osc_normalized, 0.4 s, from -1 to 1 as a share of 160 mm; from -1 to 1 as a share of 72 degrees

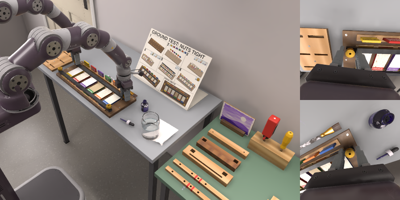R 553 -189 875, 1 0 -100, -29 -96 0, 37. L 557 260 876, 0 0 -100, -15 -99 0, 37. Base. Camera -142 -1007 1828, 54 50 -68, 69 -72 2

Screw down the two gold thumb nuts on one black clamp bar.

[0.000, 0.007, -0.001, 0.000, 0.002, -0.010, 1.00, -0.002, 0.000, 0.005, 0.000, 0.001, -0.007, 1.00, 0.000, 0.000, 0.000]
